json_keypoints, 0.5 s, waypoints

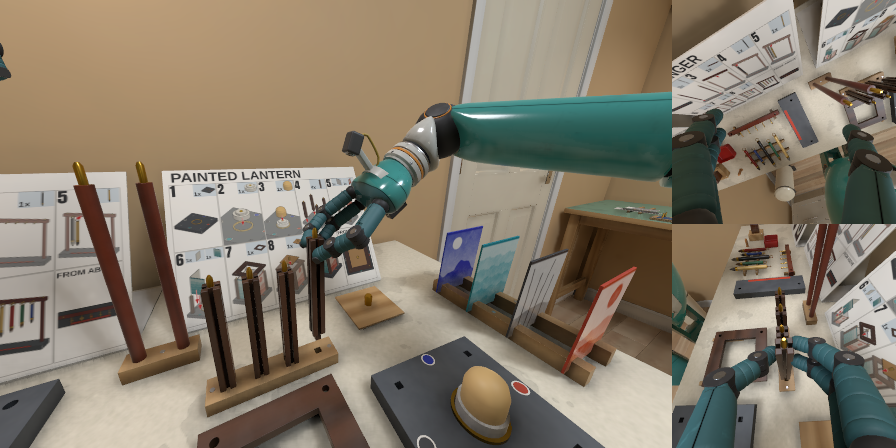R 465 49 180, -37 69 -62, 88 47 0, 11, tips 0 -14 145, 12 15 146, -12 14 147. L 415 419 376, -1 0 -100, 1 -100 0, 126, tips 0 75 145, 12 -74 147, -12 -74 147. Base. Camera 201 7 292, 95 7 -29, 8 -100 0
{"right": {"points": [509.9, -33.6, 253.8, 451.2, 42.1, 179.8, 478.7, 56.9, 179.7], "thumb": [0.0, -13.9, 145.2], "index": [11.5, 14.5, 146.1], "middle": [-11.5, 14.4, 146.9]}, "left": {"points": [416.8, 419.1, 496.2, 416.3, 346.4, 375.9, 414.7, 492.5, 376.4], "thumb": [0.0, 75.1, 145.4], "index": [11.5, -74.0, 146.6], "middle": [-11.5, -74.0, 146.6]}, "base": [0.0, 0.0, 0.000]}

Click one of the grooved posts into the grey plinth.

{"right": {"points": [369.6, -178.8, 272.1, 320.7, -97.8, 197.6, 338.7, -89.1, 197.9], "thumb": [0.0, 14.8, 129.0], "index": [11.5, -7.4, 135.8], "middle": [-11.5, -11.4, 134.6]}, "left": {"points": [416.6, 419.0, 496.4, 416.2, 346.4, 376.1, 414.6, 492.4, 376.6]}}
